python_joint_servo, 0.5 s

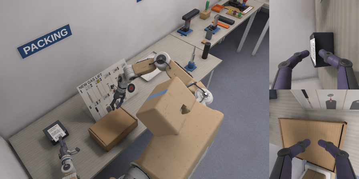R joints 108 17 -126 76 -37 27 -103, 507 -113 151, 9 40 -91, -9 -91 -40, 16, tips 0 -16 146, 0 17 147. L joints 59 32 -113 53 39 -1 93, 641 250 82, 89 -43 -17, -18 2 -98, 21, tips 0 19 146, 0 -19 146. Torso joints 474. Base. Camera -166 434 1276, 45 -50 -74, -77 -64 -4
right.servo_j([1.879, 0.298, -2.204, 1.334, -0.639, 0.473, -1.803])
right.gripper.move(0.016)
right.move_thumb(0.000, -0.016, 0.146)
right.move_index(0.000, 0.017, 0.147)
left.servo_j([1.021, 0.567, -1.972, 0.927, 0.684, -0.015, 1.617])
left.gripper.move(0.021)
left.move_thumb(0.000, 0.019, 0.146)
left.move_index(0.000, -0.019, 0.146)
torso.move(0.474)
base.move(0.000, 0.000, 0.000)

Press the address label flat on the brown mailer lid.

right.servo_j([1.880, 0.298, -2.203, 1.335, -0.639, 0.472, -1.803])
right.move_thumb(0.000, -0.017, 0.146)
right.move_index(0.000, 0.016, 0.147)
left.servo_j([0.996, 0.453, -1.910, 0.690, 0.635, 0.094, 1.678])
left.gripper.move(0.022)
